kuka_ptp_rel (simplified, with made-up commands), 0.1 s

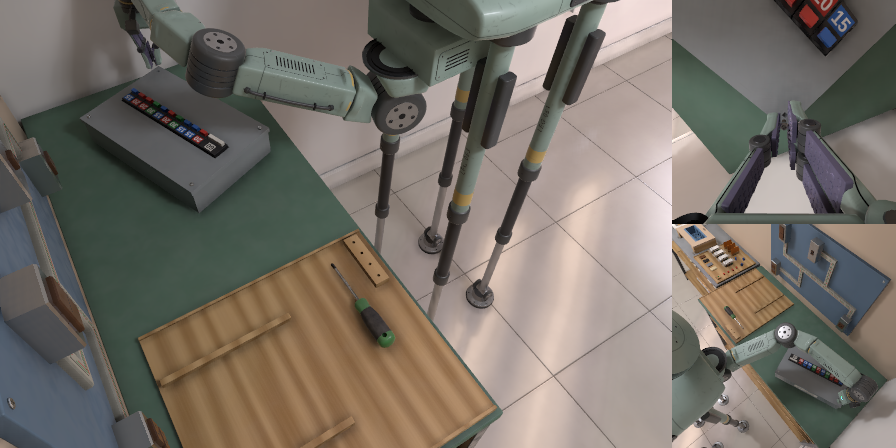R joints 17 112 90 71 69 98 -151, 570 -485 123, 0 1 -100, 88 -48 0, 7. Torso joints 559. Base. Camera 792 680 923, -32 -51 -80, -84 54 -1

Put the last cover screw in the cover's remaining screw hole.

PTP_REL {A1 0.02, A2 -0.02, A3 0.02, A4 -0.05, A5 0.01, A6 0.00, A7 0.03}
GRIP(0.0)
